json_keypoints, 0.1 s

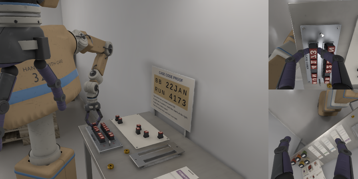R 338 -371 481, 0 0 -100, 0 100 0, 126, tips 0 -74 146, 0 74 147. L 37 387 53, 1 0 -100, 73 68 1, 16, tips 0 17 145, 0 -16 146. Base. Camera 580 -618 630, -26 92 -30, 96 28 0
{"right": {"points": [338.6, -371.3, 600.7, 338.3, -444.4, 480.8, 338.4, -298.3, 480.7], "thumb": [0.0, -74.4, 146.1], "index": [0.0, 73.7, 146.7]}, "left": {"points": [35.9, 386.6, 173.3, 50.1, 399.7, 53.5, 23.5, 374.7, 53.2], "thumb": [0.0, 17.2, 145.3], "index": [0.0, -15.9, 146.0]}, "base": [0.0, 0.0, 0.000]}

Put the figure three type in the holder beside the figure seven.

{"right": {"points": [338.5, -371.2, 600.9, 338.0, -444.3, 480.9, 338.1, -298.2, 480.9], "index": [0.0, 73.6, 146.8]}, "left": {"points": [35.9, 385.0, 168.6, 44.4, 393.9, 48.8, 28.7, 379.2, 48.5], "thumb": [0.0, 5.2, 140.8], "index": [0.0, 1.5, 138.3]}, "base": [0.1, 0.0, 0.000]}
